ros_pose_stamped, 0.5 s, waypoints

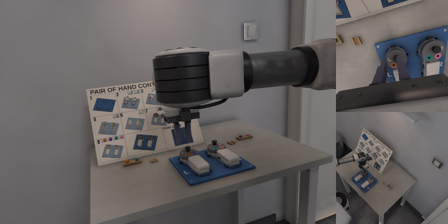R 640 241 81, 0 0 -100, 0 -100 0, 23. Base. Camera -54 492 361, 93 -28 -23, -31 -95 -9
pose: {position: {x: 0.6395, y: 0.2405, z: 0.0811}, orientation: {x: 1.000, y: -0.002, z: 0.001, w: 0.002}}
gripper: {position: 0.0232}
base: {forward: 0.0000, left: 0.0000, turn_left: 0.000}

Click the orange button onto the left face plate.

pose: {position: {x: 0.7063, y: 0.4068, z: 0.0758}, orientation: {x: 0.997, y: -0.077, z: 0.001, w: -0.001}}
gripper: {position: 0.0192}
base: {forward: -0.0001, left: -0.0001, turn_left: 0.000}
